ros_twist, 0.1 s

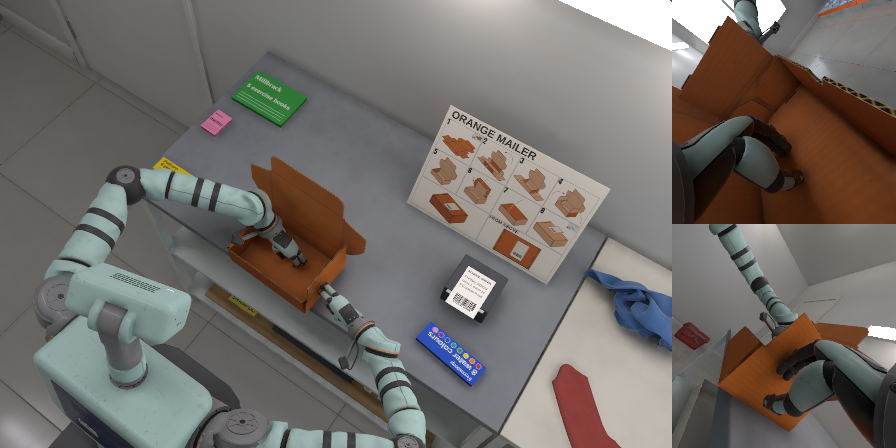R 489 -152 878, 23 67 -71, 23 67 70, 30, tips 12 18 105, 18 60 105, 4 61 105. L 538 -2 835, 5 1 -100, -5 100 0, 28, tips 12 -19 104, 17 -59 104, 3 -60 105. Base. Camera 16 -489 2300, 40 27 -87, 57 -82 1

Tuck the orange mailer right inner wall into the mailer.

right_twist: {linear: {x: 0.063, y: 0.007, z: 0.046}, angular: {x: -0.40, y: 0.10, z: 0.55}}
right_gripper: {position: 0.031}
right_thumb: {thumb_x: 0.000, thumb_y: 0.000, thumb_z: 0.000}
right_index: {index_x: -0.001, index_y: 0.010, index_z: -0.003}
right_middle: {middle_x: 0.000, middle_y: 0.000, middle_z: 0.000}
left_twist: {linear: {x: 0.000, y: 0.000, z: 0.000}, angular: {x: 0.00, y: 0.00, z: 0.00}}
left_gripper: {position: 0.028}
left_thumb: {thumb_x: 0.000, thumb_y: 0.000, thumb_z: 0.000}
left_index: {index_x: 0.000, index_y: 0.000, index_z: 0.000}
left_middle: {middle_x: 0.000, middle_y: 0.000, middle_z: 0.000}
cmd_vel: {linear: {x: 0.000, y: 0.000}, angular: {z: 0.00}}
